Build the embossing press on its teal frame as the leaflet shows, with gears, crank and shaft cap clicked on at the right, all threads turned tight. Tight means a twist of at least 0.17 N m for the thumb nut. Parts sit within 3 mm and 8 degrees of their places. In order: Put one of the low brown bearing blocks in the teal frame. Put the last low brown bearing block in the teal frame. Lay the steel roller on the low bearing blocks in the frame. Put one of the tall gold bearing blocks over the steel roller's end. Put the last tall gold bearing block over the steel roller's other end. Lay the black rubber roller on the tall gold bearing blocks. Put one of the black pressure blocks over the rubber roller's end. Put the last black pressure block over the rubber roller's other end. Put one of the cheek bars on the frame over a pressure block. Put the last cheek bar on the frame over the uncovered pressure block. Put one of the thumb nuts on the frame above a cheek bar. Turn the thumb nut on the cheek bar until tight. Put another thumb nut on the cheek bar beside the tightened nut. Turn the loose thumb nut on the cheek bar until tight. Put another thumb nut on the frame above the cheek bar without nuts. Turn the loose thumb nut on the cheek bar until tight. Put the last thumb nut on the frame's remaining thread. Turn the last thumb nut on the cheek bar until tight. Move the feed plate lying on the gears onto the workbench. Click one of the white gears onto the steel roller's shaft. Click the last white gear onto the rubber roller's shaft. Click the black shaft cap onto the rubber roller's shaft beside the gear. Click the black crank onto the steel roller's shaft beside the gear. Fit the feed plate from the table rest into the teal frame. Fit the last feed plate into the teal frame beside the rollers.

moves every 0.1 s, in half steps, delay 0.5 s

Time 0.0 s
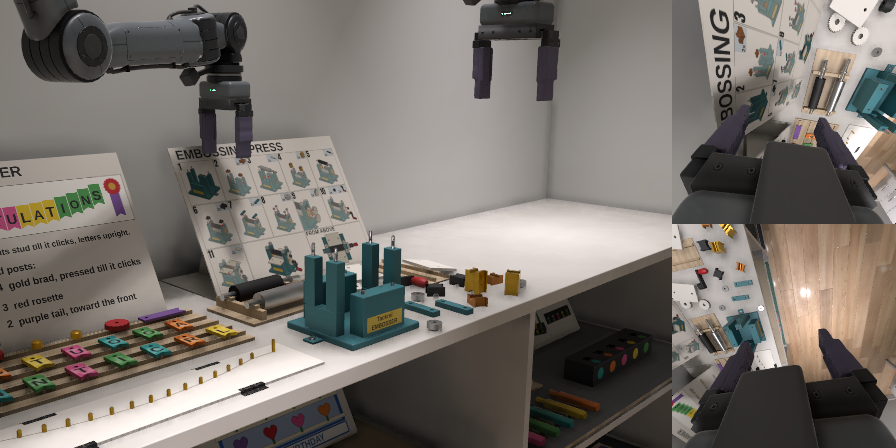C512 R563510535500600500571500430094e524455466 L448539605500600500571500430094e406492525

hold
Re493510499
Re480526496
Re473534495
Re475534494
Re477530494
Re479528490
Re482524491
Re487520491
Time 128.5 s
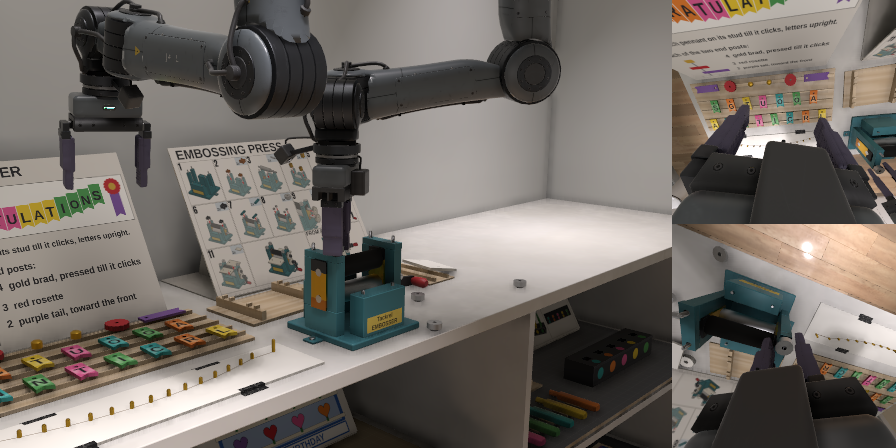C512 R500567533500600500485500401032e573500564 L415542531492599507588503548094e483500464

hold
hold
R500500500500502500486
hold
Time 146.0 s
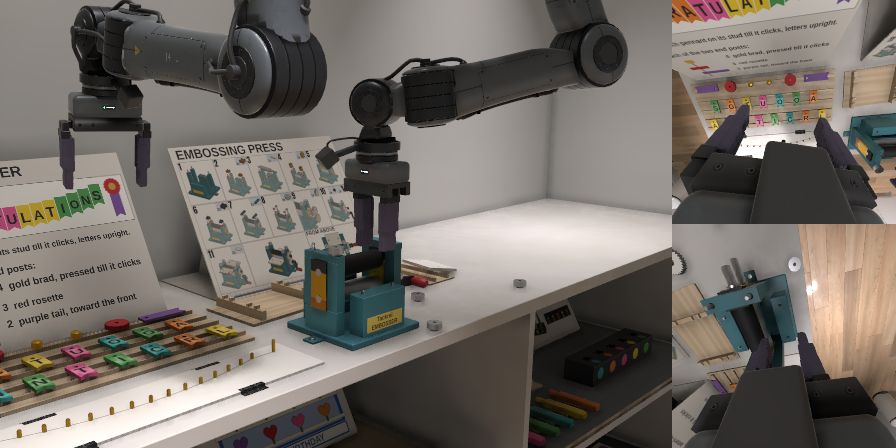C512 R517568540500600500580500440039e600493559 L415542531493599507588503548094e483500464

R542526516500406500500e523480539
R542534514498406500500e513482551
R540546516498412500500e499488559
R532564514500430500500e485498548
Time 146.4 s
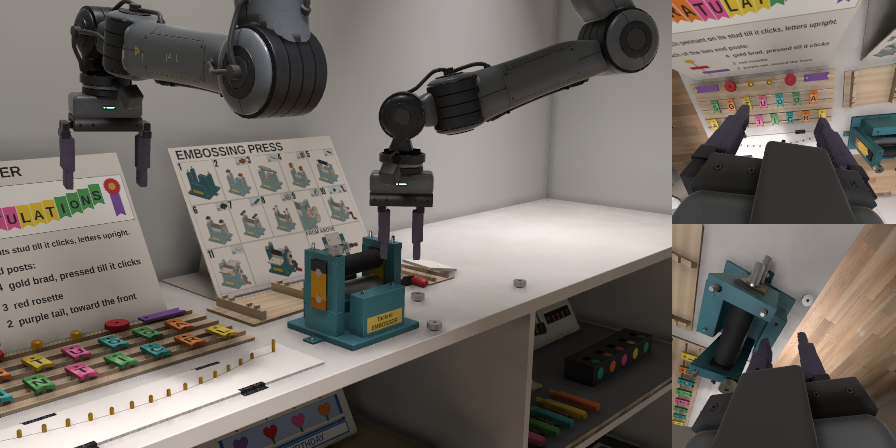C512 R527572544500600501600500509039e610488562 L415542531493599507588503548094e483500464

R523572508500452500500e474508530
R512554502498474500500
R502528500
R500510498500500500500
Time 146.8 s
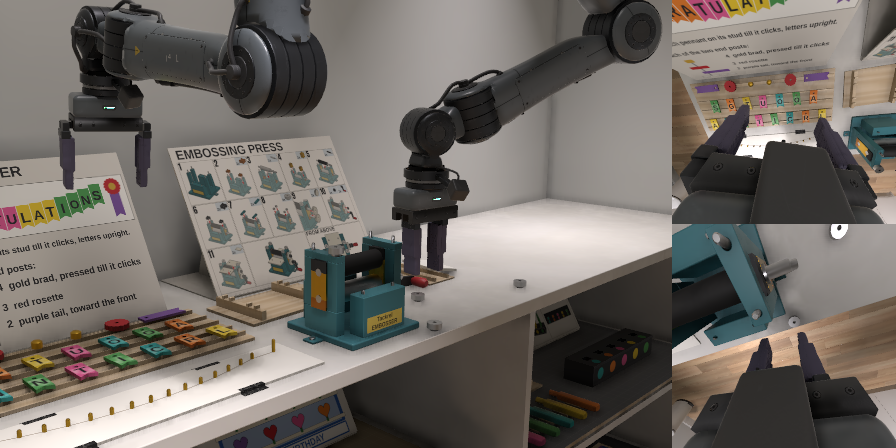C512 R536580548500600500569500573039e612484574 L415542531492599507588503548094e483500464

R500504500
hold
hold
hold
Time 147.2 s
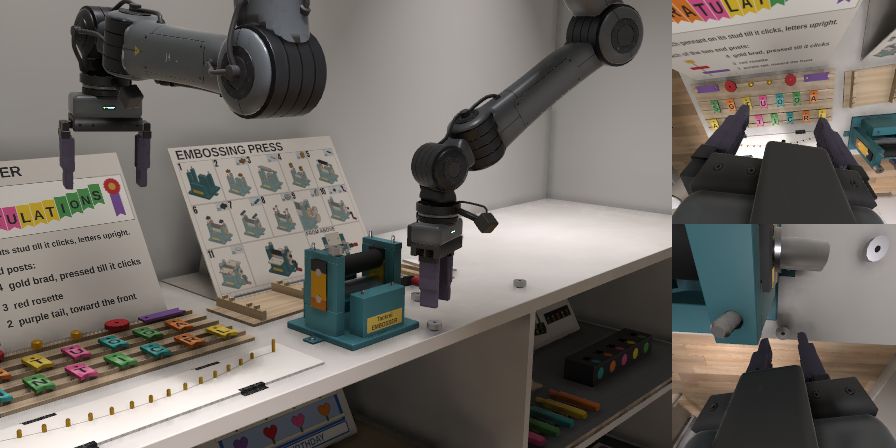C512 R539592549500600500549500587039e608486577 L415542531492599507588503548094e483500464

R500504500500494500500
R500512500500488500500
R498526500500484500500
R500536500500482500500
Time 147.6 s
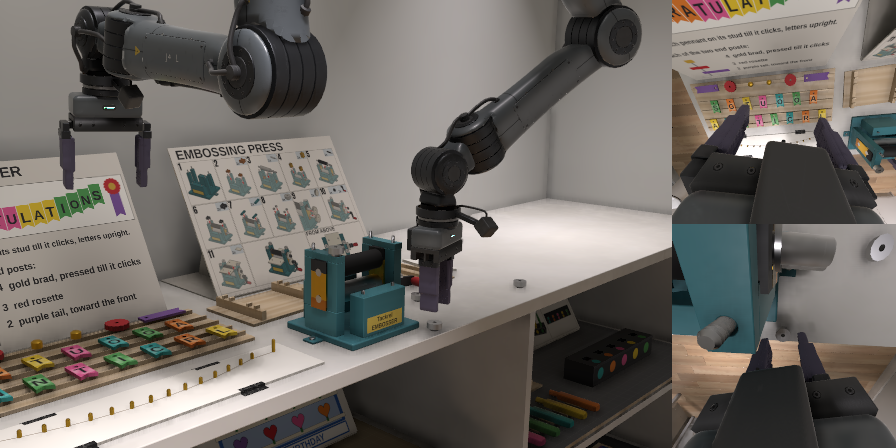C512 R539593549500600500550500587039e608486577 L415542531492599507588503548094e483500464

R500532500500486500500
R500524500
hold
R500504500
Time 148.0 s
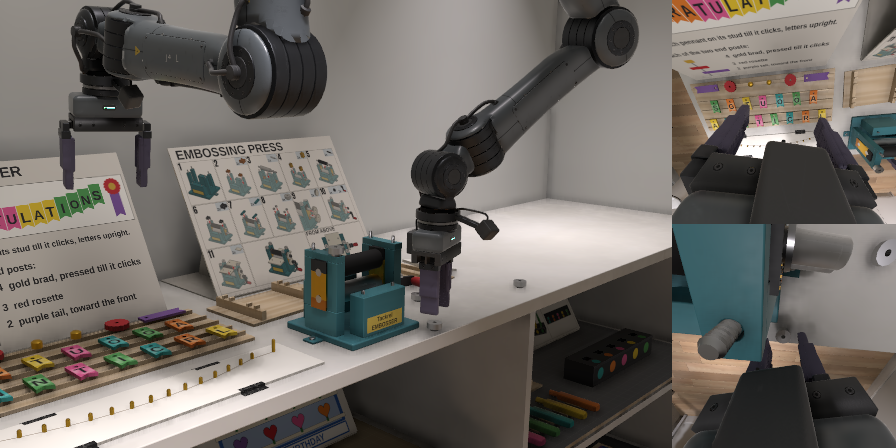C512 R539595549500600500544500590039e607486578 L415542531492599507588503548094e483500464

R500502500500500500461
R500500500
hold
hold
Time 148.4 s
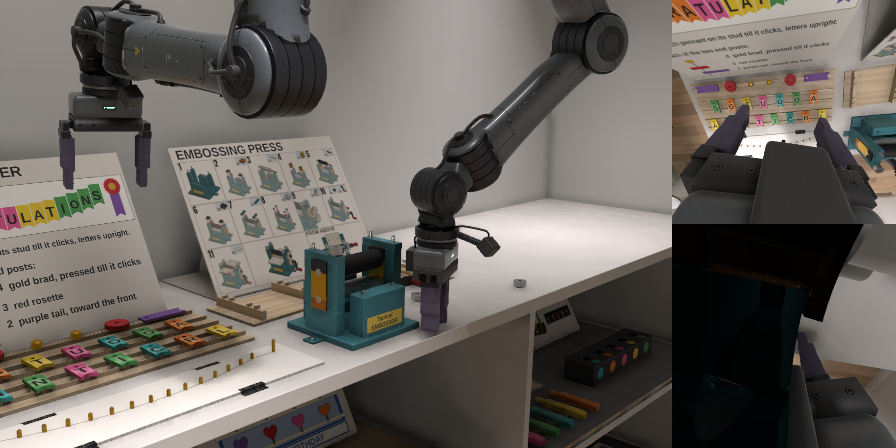C512 R539601549500600500537500593039e603488578 L415542531492599507588503548094e483500464

hold
hold
hold
hold
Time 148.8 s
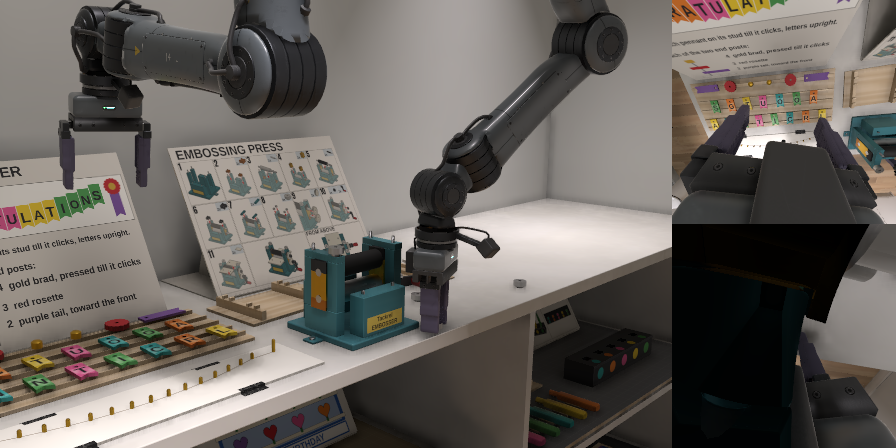C512 R539601549500600500537500593032e603489578 L415542531492599507588503548094e483500464

R500482500
R500460500
R500430500
R498406498
R496392499500492500500e535470519
R488390498500478500500e526478511
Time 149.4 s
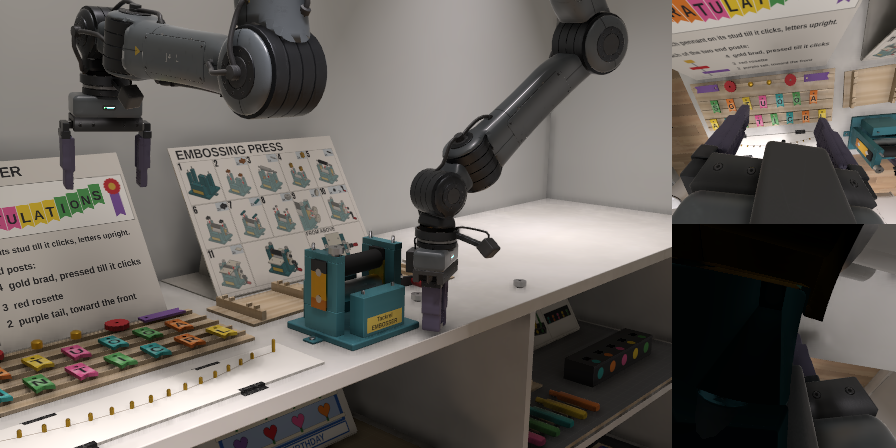C512 R539601549500600500537500593024e603488578 L415542531492599507588503548094e483500464

R470408496500450500500e506500491
R454432493500422498500e484524464
R446456494500410498500
R447476492500406498500
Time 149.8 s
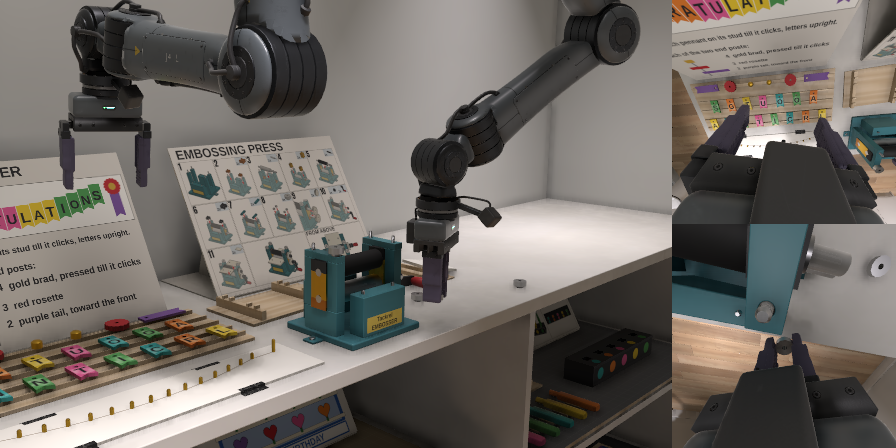C512 R539583548500600500536500593024e611482582 L415542531493599507588503548094e483500464

R449486492500406500500
R448490494500408500500
R448492494500410500500
R447492492500410500500e450528433
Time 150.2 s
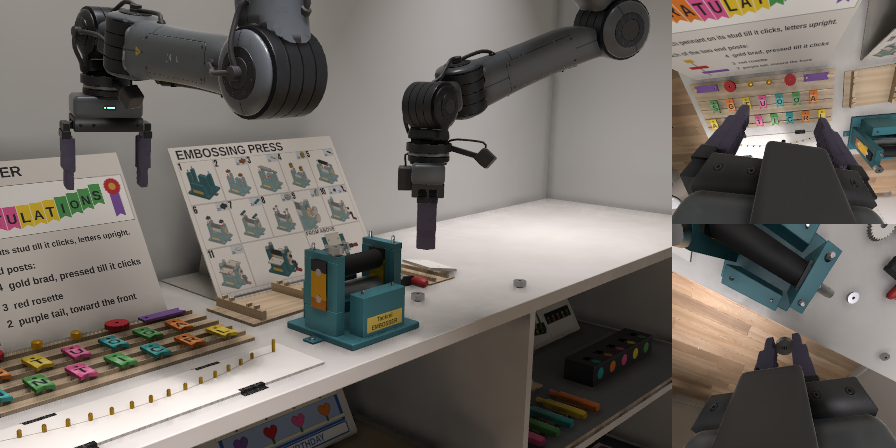C512 R532565548500600500492500600024e609485575 L415542531492599507588503548094e483500464

R449492492502408500500e456518441
R451492491500408500500e456516453
R448492494502408500500e454512465
R448492494502408500500e452510473
